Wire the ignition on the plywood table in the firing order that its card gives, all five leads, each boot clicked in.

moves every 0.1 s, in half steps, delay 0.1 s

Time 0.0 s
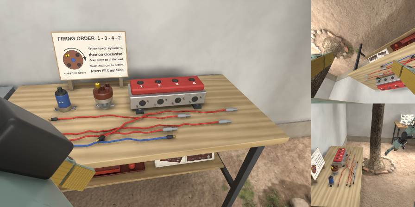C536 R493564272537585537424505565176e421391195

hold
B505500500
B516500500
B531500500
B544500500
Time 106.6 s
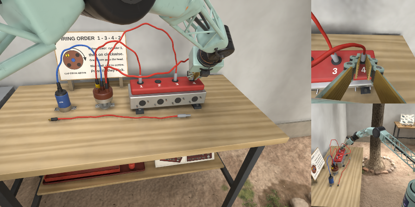C536 R549605457499570571600500501016e481498314

R500496500
R500494500
hold
hold
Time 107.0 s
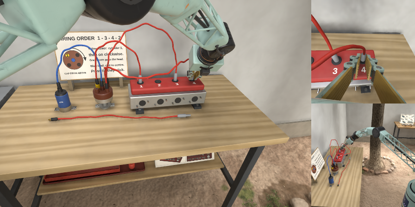C536 R549604457499572569600500501016e481498314

R500496500500500500510
R500494500498500499509
hold
hold
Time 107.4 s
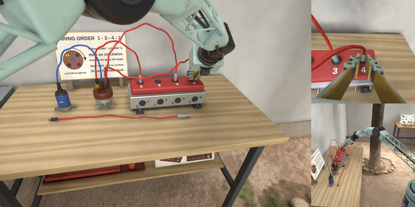C536 R549604457499572569600500501021e481498314

hold
hold
hold
hold
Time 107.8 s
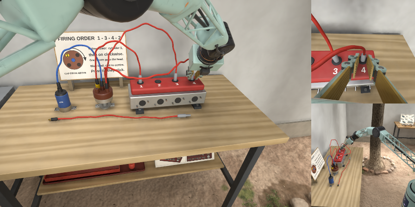C536 R549604457499572570600500501026e481498314

R501480481
R495460461499500502500
R467448446495508511500
R434464445488514521500
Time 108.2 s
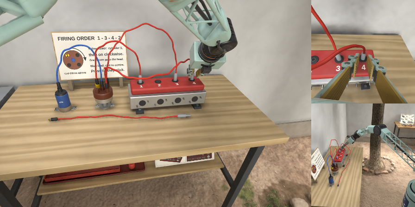C536 R547597450499572570600503499026e479486310

R410476448484518528500
R404484449478518529500
R399494450474518531500
R394498449472518530503
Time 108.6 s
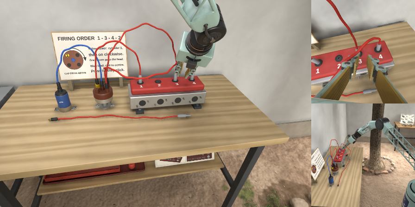C536 R528593439494578562596521483026e470468306

R394502449472518530500
R391506450471516528504
R393510451471516528500
R392512453471518528500
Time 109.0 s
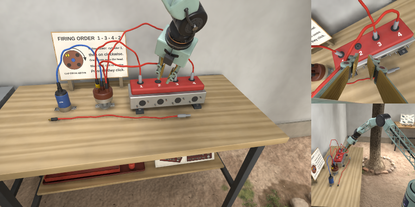C536 R506594429487586550587534465030e460457305

R392516453469518527500
R393520454469518527503
R392522455469518527500
R394526457469518527500
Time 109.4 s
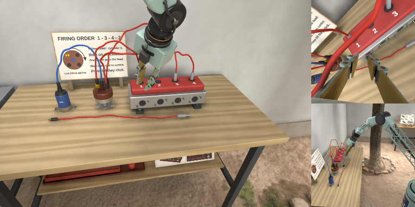C536 R484598419477590537573540445033e452452307

R393526461470518526500
R394526464470518526500
R392528467470518526500
R391530469470520526503
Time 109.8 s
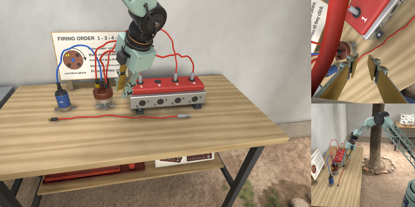C536 R459604410465591522555539426033e446452310

R388532472472520527500
R390530476473520525500
R390532480471520524500
R386532485471520524500
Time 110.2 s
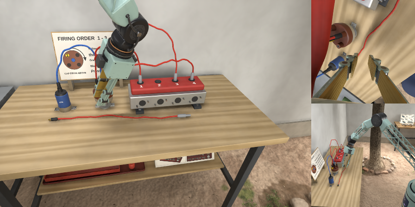C536 R439609406455588513538532413036e440455316

R387532491473520525500
R387530495473520525500
R386528500473520525500
R387528505473522525500
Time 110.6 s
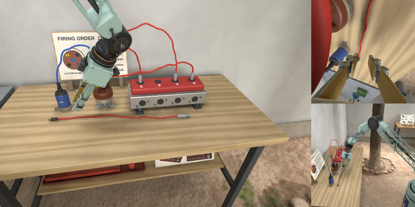C536 R415615405443582505519519404036e433462324

R391524510474522524500
R399524513475522522500
R418522514479518520500
R440520513484514516500
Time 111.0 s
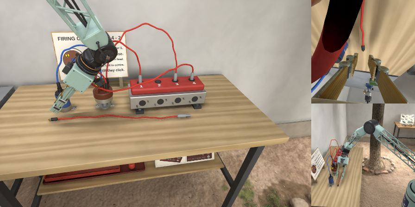C536 R394620407433574500503503400036e427470331

R468512507
R486506503
hold
R502500501501500503500
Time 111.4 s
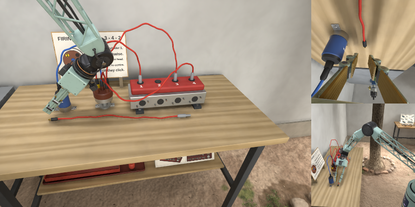C536 R390621408430571500500500400036e426473333

hold
hold
hold
hold
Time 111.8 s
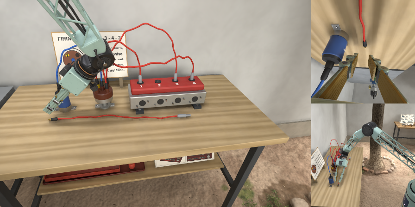C536 R390621408429571500500500400036e426474333

hold
hold
hold
hold
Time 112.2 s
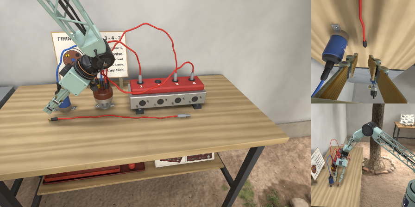C536 R390621408429571500500500400036e426474333

hold
hold
hold
hold
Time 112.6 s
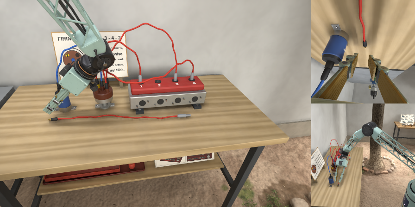C536 R390621408429571500500500400036e426474333

hold
hold
R500518500500498500500
R500538500
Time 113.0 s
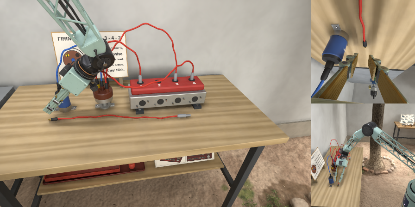C536 R390622408429571500500500400036e426475333

R499554502500496500500
R498552499
R500542500501498498500
R500532500
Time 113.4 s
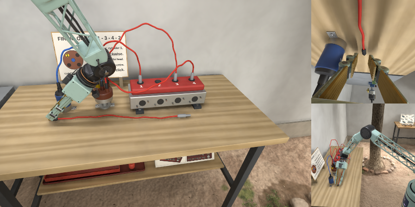C536 R390633408429570497503499400036e427483337

R499516502
R500506500
hold
R500500500500500500464
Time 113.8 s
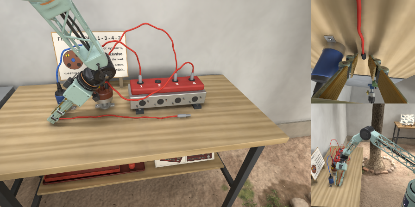C536 R390635408429571498503500400036e427484338

hold
hold
hold
hold
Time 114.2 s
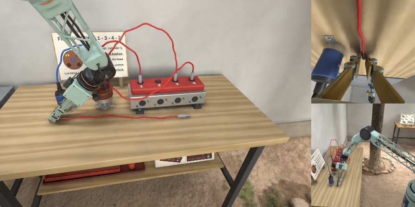C536 R390635408429571498503500400015e427484338

hold
hold
hold
hold
R500480500
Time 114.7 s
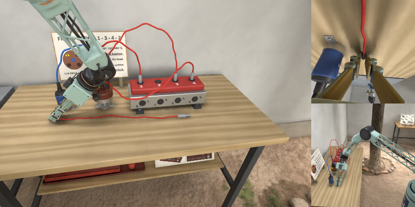C536 R390635408429571498503500400014e427485338

R503460499503500499500
R507456500511494495500
R510470500518486491500
R511482498524480490500
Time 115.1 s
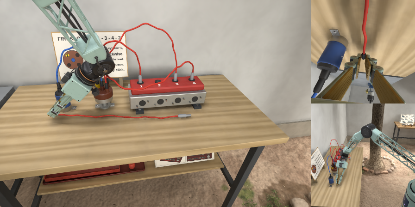C536 R391627408432573501509510401014e426477334

R516484499528480488500
R517486500529480486500
R517486500528480483500
R518486498528480483500
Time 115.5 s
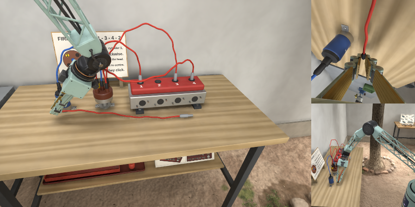C536 R395625408438578507523527407014e425468330

R520484499528482483500
R523484501528482483500
R525484503527482482500
R526484501528482480500
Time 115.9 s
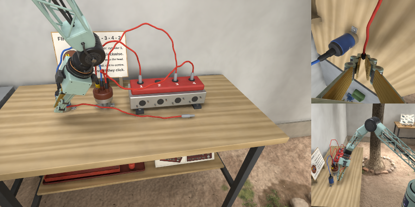C536 R399621408445582516539542418014e424459325

R528482502528482480500
R529482503528482480500
R530482506528482480500
R530482506528484480500
